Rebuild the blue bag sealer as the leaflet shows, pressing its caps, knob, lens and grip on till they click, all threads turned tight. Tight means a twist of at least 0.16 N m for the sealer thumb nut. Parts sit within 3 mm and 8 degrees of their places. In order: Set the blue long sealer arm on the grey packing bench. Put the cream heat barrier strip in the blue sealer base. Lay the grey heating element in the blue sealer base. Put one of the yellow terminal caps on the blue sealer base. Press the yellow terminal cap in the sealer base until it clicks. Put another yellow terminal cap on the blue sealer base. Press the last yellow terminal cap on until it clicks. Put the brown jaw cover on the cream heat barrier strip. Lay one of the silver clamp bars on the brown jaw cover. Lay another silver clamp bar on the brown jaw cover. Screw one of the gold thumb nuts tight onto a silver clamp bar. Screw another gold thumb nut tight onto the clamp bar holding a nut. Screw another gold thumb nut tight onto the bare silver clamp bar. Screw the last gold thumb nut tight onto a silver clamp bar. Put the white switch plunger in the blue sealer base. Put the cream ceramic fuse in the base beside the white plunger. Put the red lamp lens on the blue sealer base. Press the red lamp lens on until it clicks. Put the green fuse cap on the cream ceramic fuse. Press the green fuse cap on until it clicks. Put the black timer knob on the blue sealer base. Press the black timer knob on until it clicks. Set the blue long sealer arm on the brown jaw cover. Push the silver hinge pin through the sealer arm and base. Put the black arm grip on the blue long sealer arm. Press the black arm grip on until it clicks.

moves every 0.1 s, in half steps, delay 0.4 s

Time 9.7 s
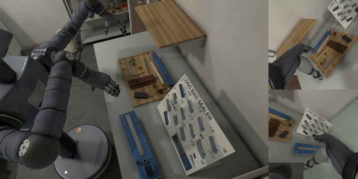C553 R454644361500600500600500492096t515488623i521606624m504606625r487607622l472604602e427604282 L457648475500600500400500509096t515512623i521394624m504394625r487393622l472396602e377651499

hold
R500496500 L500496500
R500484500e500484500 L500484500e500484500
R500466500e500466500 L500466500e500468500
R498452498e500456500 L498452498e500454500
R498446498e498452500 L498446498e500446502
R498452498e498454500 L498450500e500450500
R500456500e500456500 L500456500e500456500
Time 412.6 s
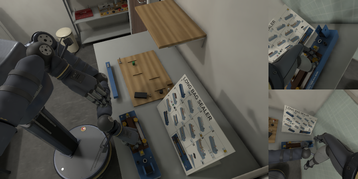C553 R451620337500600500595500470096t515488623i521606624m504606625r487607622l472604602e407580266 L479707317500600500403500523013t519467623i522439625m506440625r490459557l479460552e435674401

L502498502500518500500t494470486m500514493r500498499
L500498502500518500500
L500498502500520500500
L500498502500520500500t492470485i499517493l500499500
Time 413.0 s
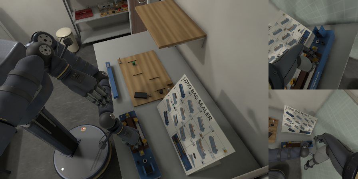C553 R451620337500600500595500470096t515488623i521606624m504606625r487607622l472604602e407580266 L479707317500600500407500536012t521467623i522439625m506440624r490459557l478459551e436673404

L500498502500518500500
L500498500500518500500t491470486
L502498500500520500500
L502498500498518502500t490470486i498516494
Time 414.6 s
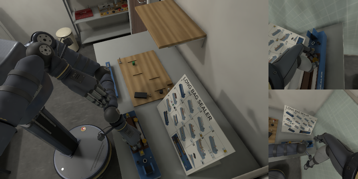C553 R451620337500600500595500470096t515488623i521606624m504606625r487607622l472604602e407580266 L479707318500600500420500560016t522469624i525438625m507439625r490457556l478458551e439670410

Lt495503500i499497500r500502506l500501503
Lr500501504l501502505
Ll501501504
L498500500500496500500r500500502
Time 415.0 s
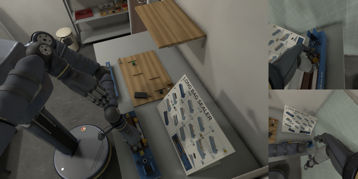C553 R451620337500600500595500470096t515488623i521606624m504606625r487607622l472604602e407580266 L480707318500600500420500560025t520473624i525433625m507433625r490458557l478458552e439670410

L498500500500486500500r500500502l500500502
L498500500500476500500r500500502
L498500498500468500500r500500502
L500500498500464500500r500500502
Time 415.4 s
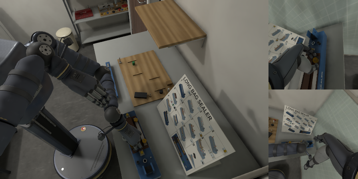C553 R451620337500600500595500470096t515488623i521606624m504606625r487607622l472604602e407580266 L480707318500600500420500560029t516475624i524431625m507431625r490459562l479461558e439670410

L498500498500462500500r500500502
L498500500500462500500
L498500500500462500500
L498500500500462500500
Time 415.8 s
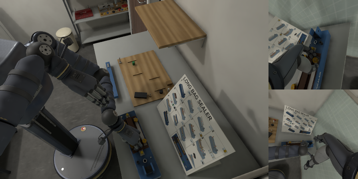C553 R451620337500600500595500470096t515488623i521606624m504606625r487607622l472604602e407580266 L479707317500600500409500541029t516475624i524431625m507431625r490460565l478461559e436672405

L498498498502464498500
L498500498502466498500
L500500498500472500500
L500500500500480500500
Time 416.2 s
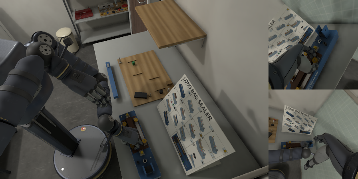C553 R451620337500600500595500470096t515488623i521606624m504606625r487607622l472604602e407580266 L479707317499600499401499513029t516475624i524431625m507431625r490460566l478461559e434674398

hold
hold
hold
Lt499497500i500505500m500505500
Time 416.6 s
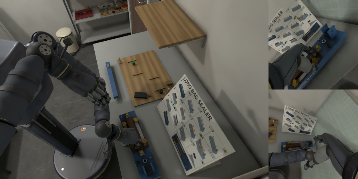C553 R451620337500600500595500470096t515488623i521606624m504606625r487607622l472604602e407580266 L479707317500600500400500493029t516475624i524431625m507431625r490460566l478461559e432674392

hold
Lt500497501i500505500m500505500
Lt500497501i500505500m500505500
Lt500497500i500505500m500505500
Lt500495500i499500500m499500500
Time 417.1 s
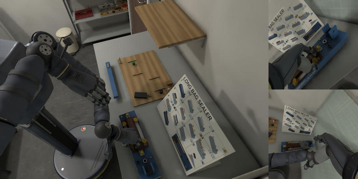C553 R451620337500600500595500470096t515488623i521606624m504606625r487607622l472604602e407580266 L479707317500600500400500492025t515474624i524434625m507434625r490460566l478461559e432674392

Lt500498499i499502499m499501499
Lt501485496i498508498m499508497r500500499l500500499
Lt503473490i498515495m499515494r500500497l501500497
Lt504465484i497519492m499518491
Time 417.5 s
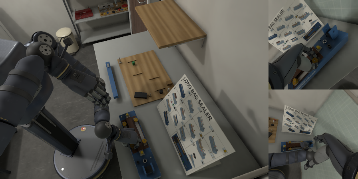C553 R451620337500600500595500470096t515488623i521606624m504606625r487607622l472604602e407580266 L479707317500600500400500492018t515471625i524438626m507438626r490460566l478461559e432674392

Lr500500497l501499497
Li496519492m500517491r500500497
Lt506466484i496518493l500500498
Lm500518491r500500497l500500498
hold
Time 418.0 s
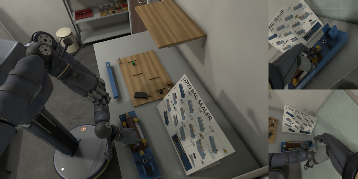C553 R451620337500600500595500470096t515488623i521606624m504606625r487607622l472604602e407580266 L479707317500600500400500492013t514468624i524440625m505440625r490460563l479461556e432674392

Li497520492r500499497l500499498
hold
L499500504500506500500e508496510
L499500506500514500500i497518492r499499498l500499499
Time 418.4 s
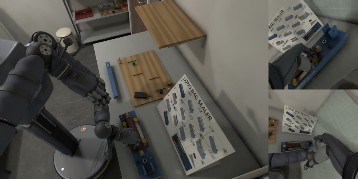C553 R451620337500600500595500470096t515488623i521606624m504606625r487607622l472604602e407580266 L479707317500600500400500492013t513467624i523439625m504440625r491460560l479460554e432674392

L501500506500516502500
L501500504500516502500
L501500504500518500500
L499500504500518500500
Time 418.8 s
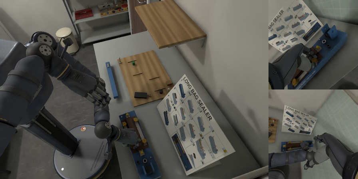C553 R451620337500600500595500470096t515488623i521606624m504606625r487607622l472604602e407580266 L479707317500600500400500496012t513467624i523440625m503440625r491459558l479459552e433674394

L501500504500518500500
L501500504502518500500
L501498504500518500500t502467484i497520492m502515492r500499499
L501498504500518500500
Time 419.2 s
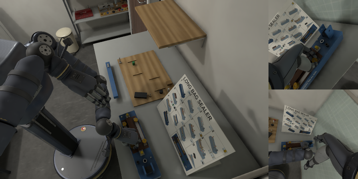C553 R451620337500600500595500470096t515488623i521606624m504606625r487607622l472604602e407580266 L479707317500600500400500509012t515467624i523440625m503441625r490458556l478458551e434674397

L501500504500518500500t500467484
L501500504500518500500t499468485r500499500
L501498504500518500500
L503498503500518500500t497468485i496521491
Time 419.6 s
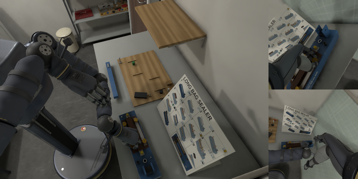C553 R451620337500600500595500470096t515488623i521606624m504606625r487607622l472604602e407580266 L479707317500600500402500520011t517467624i523440625m503442624r490458556l478458551e434674400

L503498503500518500500
L502498502500518500500t495468485m502514493
L503498503500518500500
L502498502500520500500t493469485i498523490
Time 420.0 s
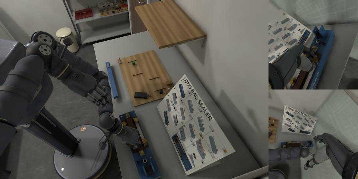C553 R451620337500600500595500470096t515488623i521606624m504606625r487607622l472604602e407580266 L479707317500600500406500533010t519466624i524439626m503442624r490457556l478458551e435673403

L502500500500520500500
L502500500500518500500t490468485m501512494
L500498500498518500500
L500498500498518500500t487468484m501510494
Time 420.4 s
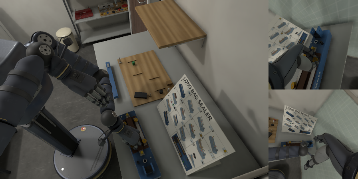C553 R451620337500600500595500470096t515488623i521606624m504606625r487607622l472604602e407580266 L479707318500600500411500546011t522466624i522438626m504443624r490457556l478458551e437672407

hold
L500498498500504502500
hold
hold
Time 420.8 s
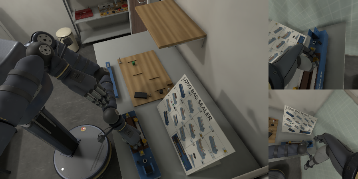C553 R451620337500600500595500470096t515488623i521606624m504606625r487607622l472604602e407580266 L479707318500600500418500558010t522466624i520437626m505445624r490457556l478458551e438671409

hold
Lt495484494i501514495m501505497
L500496498t500499500i500501500m500500501
L500494498t500501500i499498500m500498500
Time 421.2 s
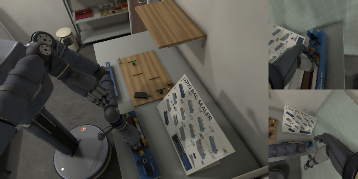C553 R451620337500600500595500470096t515488623i521606624m504606625r487607622l472604602e407580266 L479707318500600501420500560011t522466624i521437626m505445624r490457556l478458551e438671409

L498492498t499502500i498497500m500497500e507492504
L498488500t498503500i499496500m500496500
L498482500t497507500i500493500m500489500r500501502l500501501
L500476502t495506500i502496499m501490500r500500504l500500503
L500472500t495504500i503499499r500501504l500501504
L500480500t496501500r500503504
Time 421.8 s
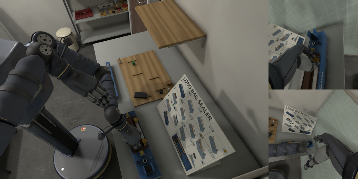C553 R451620337500600500595500470096t515488623i521606624m504606625r487607622l472604602e407580266 L480706318500600500420500560016t523469624i520434626m504442625r490457556l478458551e439670410

Lt497501500r500502504l501503504
Li501500500m501499500r500501505l501502503
Ll501501503
Lr500500501
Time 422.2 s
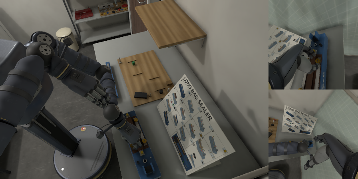C553 R451620337500600500595500470096t515488623i521606624m504606625r487607622l472604602e407580266 L479701318500600500420500560029t518475624i522430625m505432625r490458560l478459555e440669410

Lt499504501i499495502m500504498
Lt499515502i497483502m499516487
Lt499527501i494472500m499525468r500500501
Lt500530498i493472497m500518462
Lt501521496i495482496m501508470
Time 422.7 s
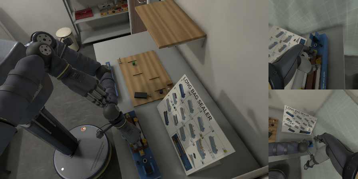C553 R451620337500600500595500470096t515488623i521606624m504606625r487607622l472604602e407580266 L479701318500600500420500560031t516476624i524430625m506431625r490460565l479461559e440668409

Lm501501482
Lt500504499m500501491
hold
hold
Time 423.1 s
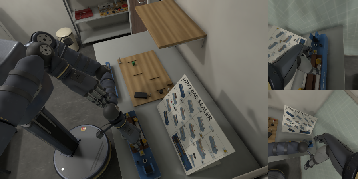C553 R451620337500600500595500470096t515488623i521606624m504606625r487607622l472604602e407580266 L479701318500600500420500560064t515506625i517399625m506456587r490460566l479461559e440668409

hold
hold
hold
hold
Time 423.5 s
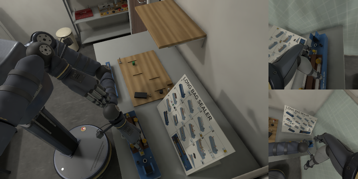C553 R451620337500600500595500470096t515488623i521606624m504606625r487607622l472604602e407580266 L479701318499600500420500560072t515512623i516395623m506457575r490460566l479461559e440668409

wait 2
L502498502t500499500i499502501
L504490511t500491501i499516502
L507480524502498500500t500488501i500518502
L513480544502494502500t500485501
L519486563502490502500t500487500i500510500
L523494585502488502500t500488500i500511500
L526498598502488502500t500487500i500511500
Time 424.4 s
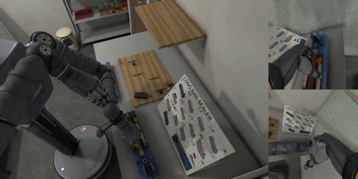C553 R451620337500600500595500470096t515488623i521606624m504606625r487607622l472604602e407580266 L480699320500600501420499560056t515504624i515409626m506457575r490460566l479461559e441668411

L532500601502486502500t500488500i500512500
L533502601502486502500t500490500i500512500e492486576
L534504599502486502500t500491500i500506500
L536504598502486502500i500503499
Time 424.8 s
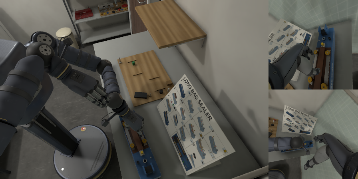C553 R451620337500600500595500470096t515488623i521606624m504606625r487607622l472604602e407580266 L484697334498600501416498554036t515490624i515420626m506457575r490460566l479461559e441667420

L538504598502486502500t501490498i502514497m500499499r500500499
L543504597502488502500t500498500i500503500m500499500r500500501
L545506596502488500500t500492498i500507498m500500499r500500499
L547506594500486500500t502478493i503518493m500500497r500500498l500499498
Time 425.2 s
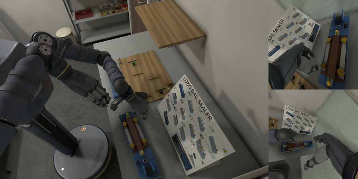C553 R451620337500600500595500470096t515488623i521606624m504606625r487607622l472604602e407580266 L492697358496600502410496544017t515476625i515432626m506457575r490460566l479461559e438664440

L550506592500486500500t500501501i499496501m500500501r500500501l500500501
L554508589500488500500r500500501l500500501
L559508586500488498500m500500502e496478526
L562510583500488498500
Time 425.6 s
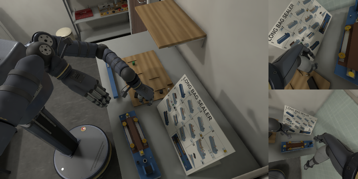C553 R451620337500600500595500470096t515488623i521606624m504606625r487607622l472604602e407580266 L502699379495600502406495535000t516464622i517445622m506456573r490460565l479461559e434660451

L567514578500488498500
L573520571500490498500
L577524561499490496500
L577530551499492496500
